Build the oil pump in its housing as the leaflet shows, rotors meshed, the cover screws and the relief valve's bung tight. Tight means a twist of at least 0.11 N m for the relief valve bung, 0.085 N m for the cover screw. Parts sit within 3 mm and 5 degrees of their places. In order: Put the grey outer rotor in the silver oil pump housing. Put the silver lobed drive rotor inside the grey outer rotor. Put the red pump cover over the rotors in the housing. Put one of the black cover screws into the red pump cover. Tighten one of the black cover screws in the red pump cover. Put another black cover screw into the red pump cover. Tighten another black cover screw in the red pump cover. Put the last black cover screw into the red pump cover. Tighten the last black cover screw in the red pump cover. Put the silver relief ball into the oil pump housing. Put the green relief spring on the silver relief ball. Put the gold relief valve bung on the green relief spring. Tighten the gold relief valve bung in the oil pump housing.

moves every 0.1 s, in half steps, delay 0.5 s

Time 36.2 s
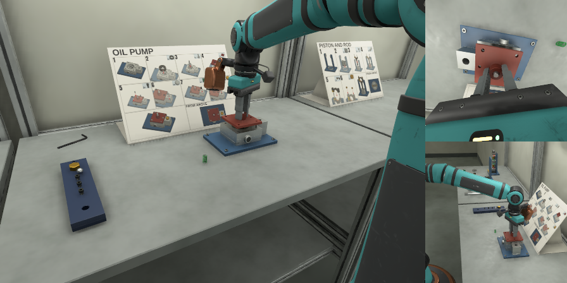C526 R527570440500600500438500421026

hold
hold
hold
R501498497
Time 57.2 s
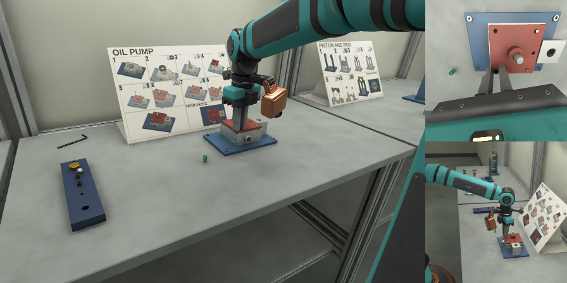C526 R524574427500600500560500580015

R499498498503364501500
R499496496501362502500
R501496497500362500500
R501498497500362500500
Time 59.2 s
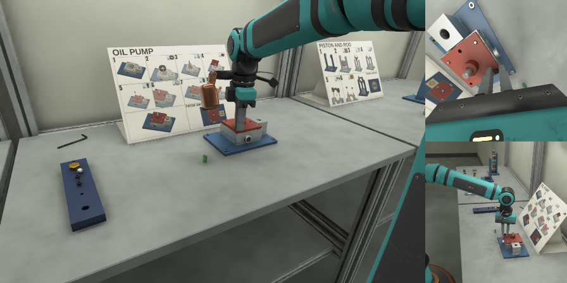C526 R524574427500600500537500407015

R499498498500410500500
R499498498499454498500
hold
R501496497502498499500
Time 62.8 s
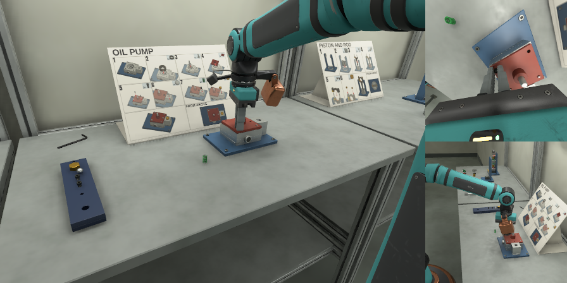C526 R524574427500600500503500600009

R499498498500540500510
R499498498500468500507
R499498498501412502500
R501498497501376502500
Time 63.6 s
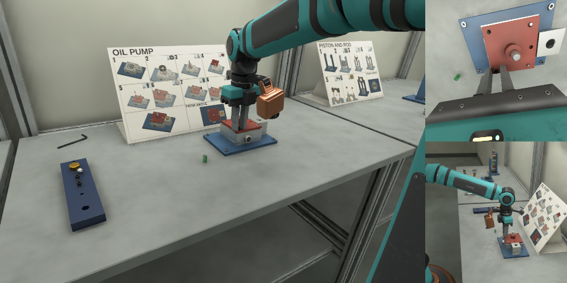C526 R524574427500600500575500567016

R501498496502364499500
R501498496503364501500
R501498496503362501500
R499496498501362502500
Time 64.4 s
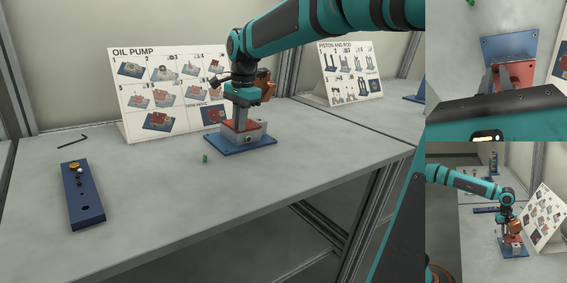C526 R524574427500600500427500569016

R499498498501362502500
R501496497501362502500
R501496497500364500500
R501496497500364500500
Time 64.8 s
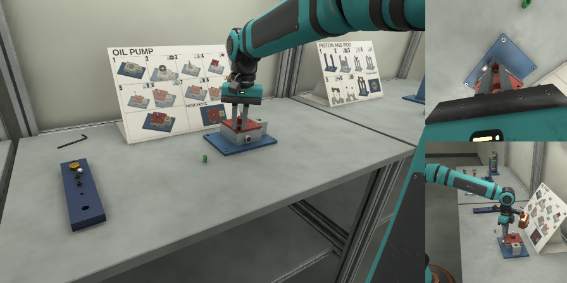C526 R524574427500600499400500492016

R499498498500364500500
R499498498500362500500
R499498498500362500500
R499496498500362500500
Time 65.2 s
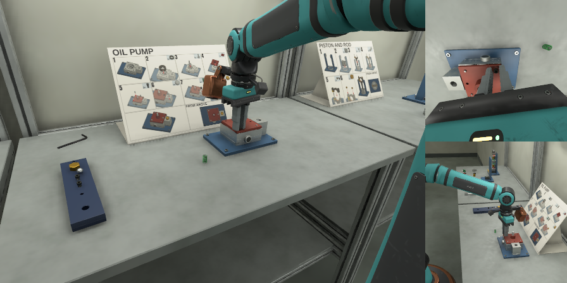C526 R524574427500600500439500421016

R501496497500364500500
R501496497500364500500
R501498497500364500500
R499498498500362500500
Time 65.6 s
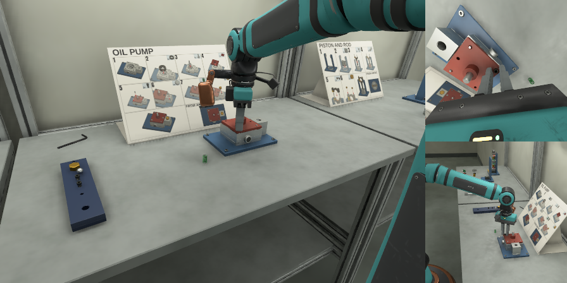C526 R524574427500600500518500402016

R499498498500370500500
R499498498500410500500
R499498498500454500500
hold
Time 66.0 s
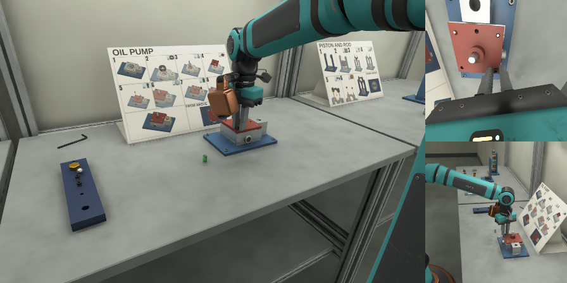C526 R524574427500600500585500447016

hold
R501496497
R501496497500508500484
R501496497500546500500
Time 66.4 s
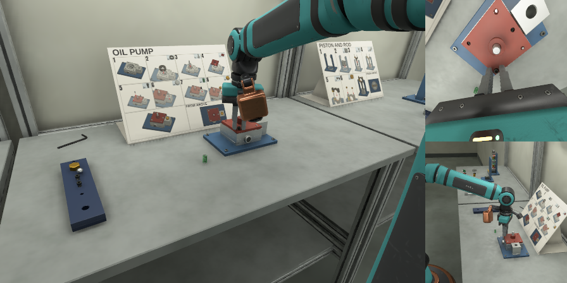C526 R524574427499600500600501504016

R501498497500592500500
R499498498499624498500
R499498498500636500500
R499498498500636500500
R499498498501638502500
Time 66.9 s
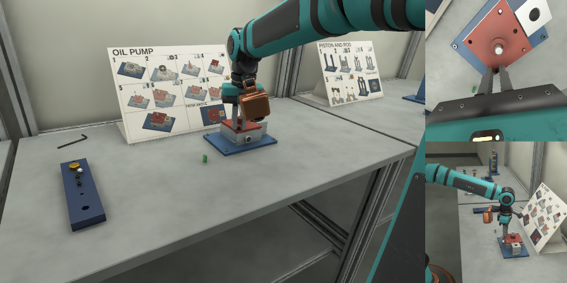C526 R524574427499600500600501503009

R499498498500636500500
R499498498500636500500
R499498498500636500500
R499498498503638501500
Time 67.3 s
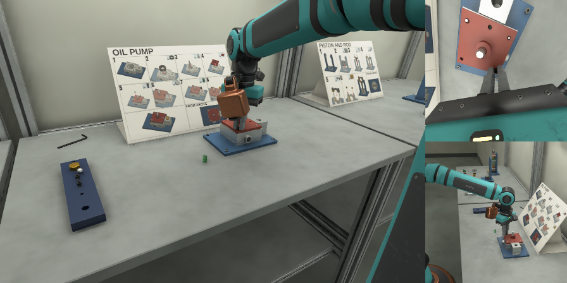C526 R524574427500600500577500436009

R499498498503638501500
R499498498502638499500
R499498498500636500500
R499498498500636500500
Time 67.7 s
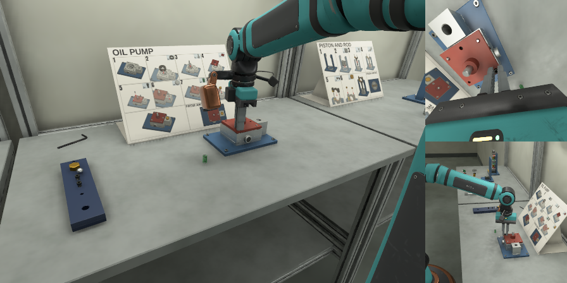C526 R524574427501600499505499400009

R499498498502636499500
R499498498502636499500
R499498498502636499500
R499498498500638500500
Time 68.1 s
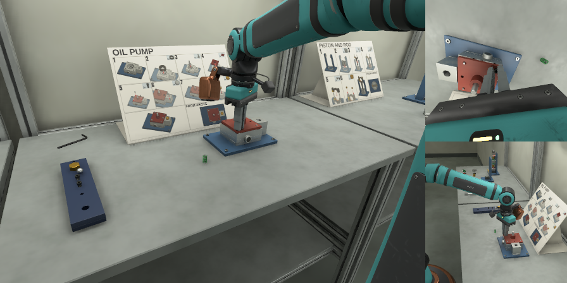C526 R524574427500600499429499430009

R499498498500638500500
R499498498500638500500
R499498498499636498500
R499498498499636498500
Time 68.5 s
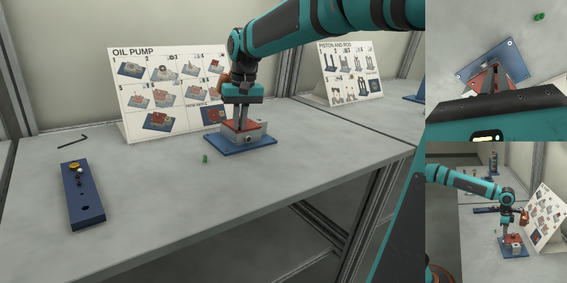C526 R524574427500600500400500505009

R499498498500636500500
R499498498500636500500
R499498498500636500500
R499498498500638500500
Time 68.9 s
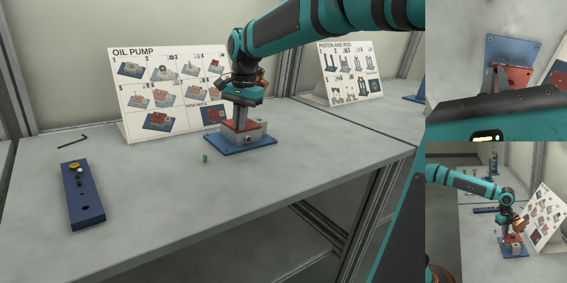C526 R524574427499600500437500577009

R499498498500638500500
R499498498498630501500
R499498498498590501500
R499498498500540500510
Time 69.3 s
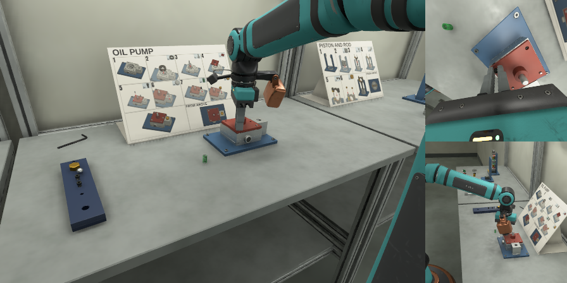C526 R524574427500600500514500599009

R499498498501468502506
R499498498501412502500
R501498497501376502500
R501498497500364500500
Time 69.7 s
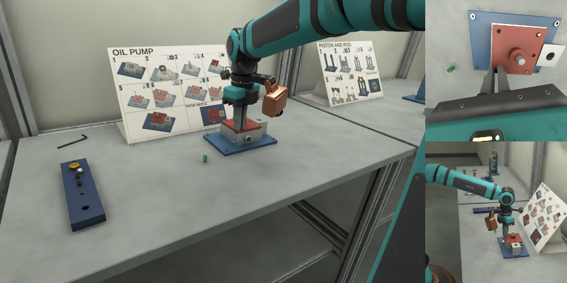C526 R524574427500600500581500558009

R501498497502362499500
R501498497502362499500
R501496496502362499500
R499496496500364500500
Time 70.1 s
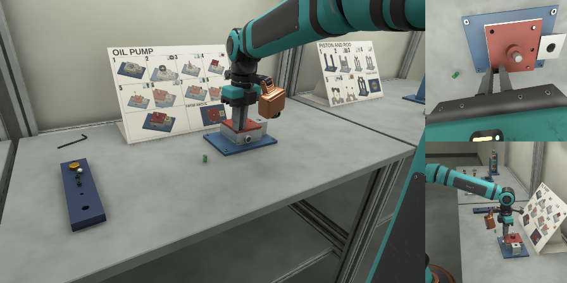C526 R524574427500600500568500573015

R499496498500364500500
R499498498500364500500
R501498497501362502500
R501498496501362502500
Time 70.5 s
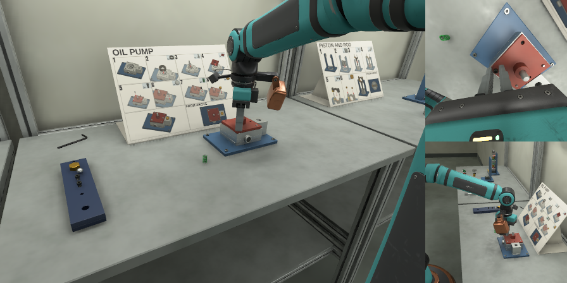C526 R524574427500600500491500600015

R501496497501362502500
R501496497503364501500
R499496498503364501500
R501498497500364500500
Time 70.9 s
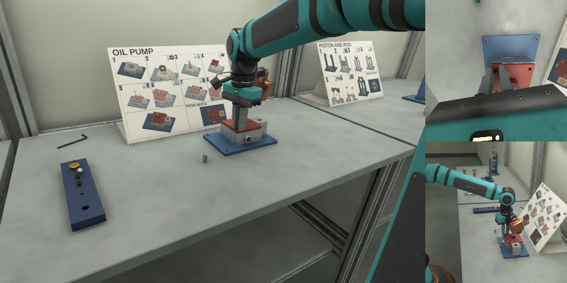C526 R524574427500600499421501561015

R499498498500362500500
R501498497500362500500
R499496498501362502500
R501496497500364500500
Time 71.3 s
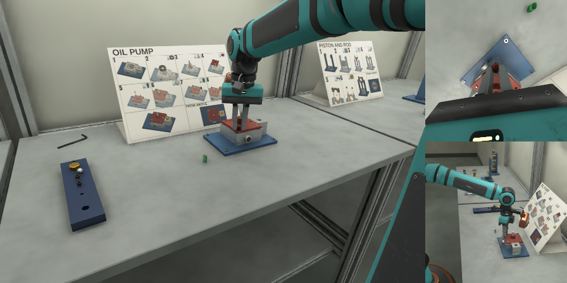C526 R524574427500600500402500482015

R499496498500364500500
R501498497500364500500
R501498497500364500500
R501498497500362500500
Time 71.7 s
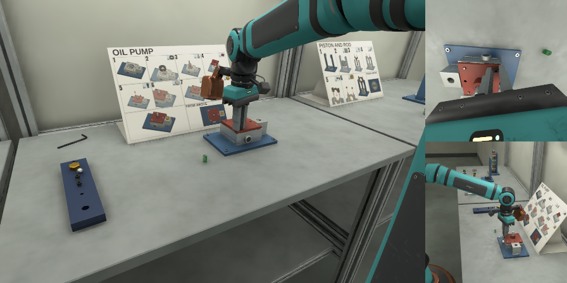C526 R524574427500600500448500415015

R499496498500362500500
R499496498500362500500
R499496498500364500500
R499498498500372500500
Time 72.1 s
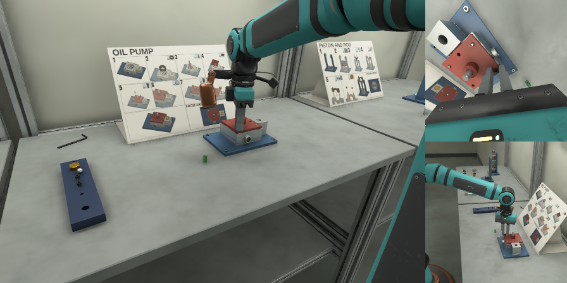C526 R524574427500600500527500404015

R499498498500410500500
R501498497500454500500
hold
hold
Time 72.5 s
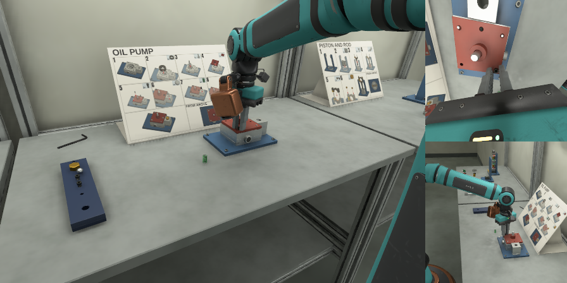C526 R524574427500600500590500456015

hold
R499498498500546500485
R499498498499592498500
R499498498499628498500
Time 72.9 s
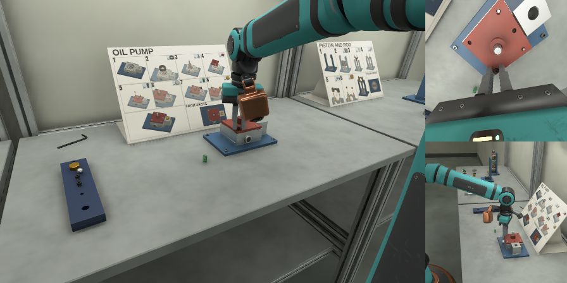C526 R524574427499600500600501505015

R499498498500636500500
R499498498500638500500
R499498498500638500500
R499498498500636500500
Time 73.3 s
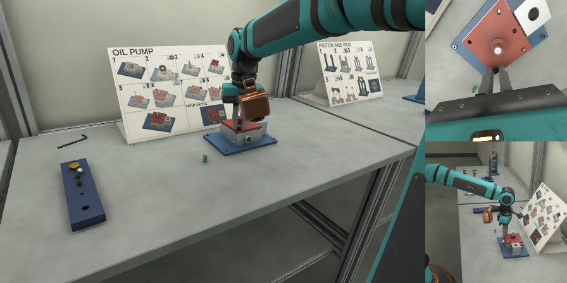C526 R524574427499600500600501492009

R499498498503636501500
R499498498503636501500
R499498498502638499500
R499498498500636500500
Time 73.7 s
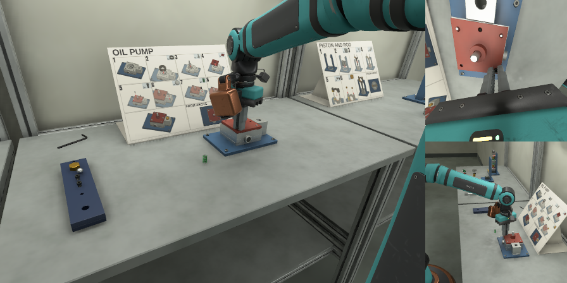C526 R524574427500600499562499421009

R499498498500636500500
R499498498502636499500
R499498498502638499500
R499498498502638499500
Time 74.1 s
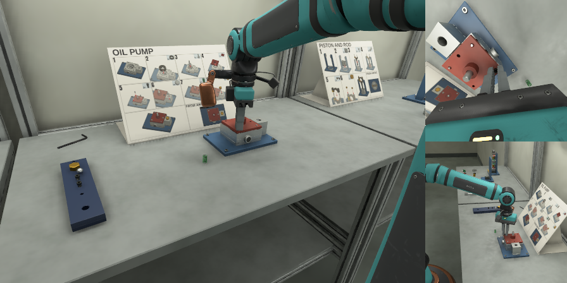C526 R524574427500600499484499401009

R499498498500636500500
R499498498500636500500
R499498498500636500500
R499498498502638499500
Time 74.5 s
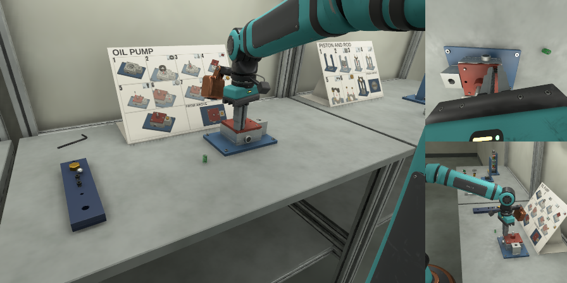C526 R524574427500600499416499445009

R499498498499638498500
R499498498499636498500
R499498498500636500500
R499498498500636500500
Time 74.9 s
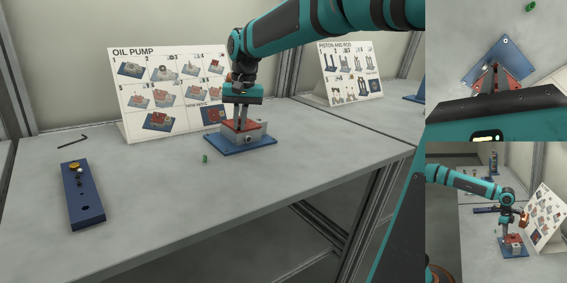C526 R524574427499600499403499525009

R499498498500636500500
R499498498500636500500
R499498498500638500500
R499498498500638500500
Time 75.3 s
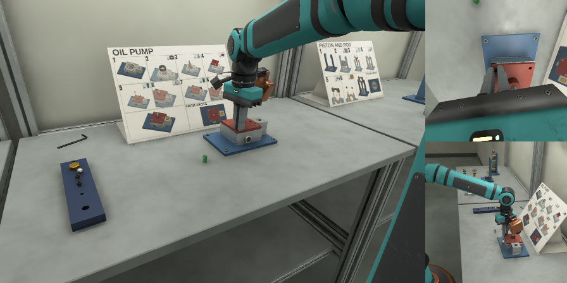C526 R524574427500600500453500589009

R499498498498630501500
R499498498498590501500
R499498498498540501510
R499498498500468500507
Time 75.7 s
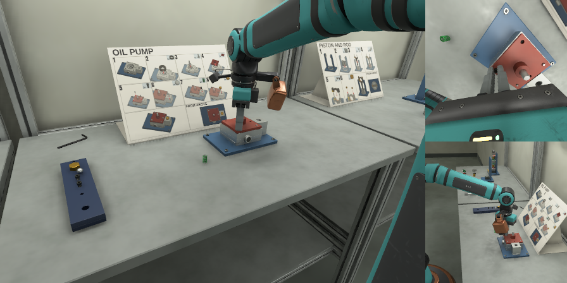C526 R524574427500600500534500594009

R501498497501412502500
R501498497501376502500
R501498497501364502500
R499498498502362499500
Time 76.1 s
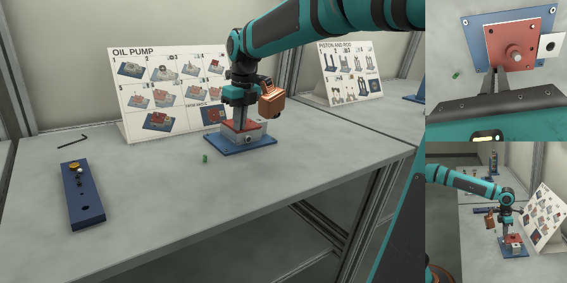C526 R524574427500600500586500551009

R499496498502362499500
R501496496502362499500
R501496496502362499500
R501498496502364499500
